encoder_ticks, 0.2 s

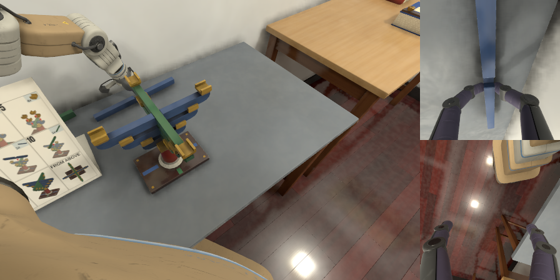R joints 145 49 -127 114 -84 32 68, 340 -364 273, 0 0 -100, 21 98 0, 126, tips 0 -74 146, 0 74 147. L joints 90 49 -120 58 -42 8 -12, 534 508 26, 35 3 -93, 46 87 20, 11, tips 0 12 145, 0 -15 146. Torso joints 462. Base. Head 23 54. Camera 92 29 560, 53 22 -82, 39 -92 0
3703,2607,608,3347,1095,2415,2822,126,0,-74,146,0,74,147,3074,2600,680,2711,1571,2135,1913,11,0,12,145,0,-15,146,462,0,0,2048,2308,2668

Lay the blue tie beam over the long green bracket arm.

3704,2607,608,3347,1095,2415,2822,126,0,-74,146,0,74,147,3102,2612,683,2733,1545,2131,1912,0,0,-15,129,0,26,120,462,0,0,2048,2307,2668
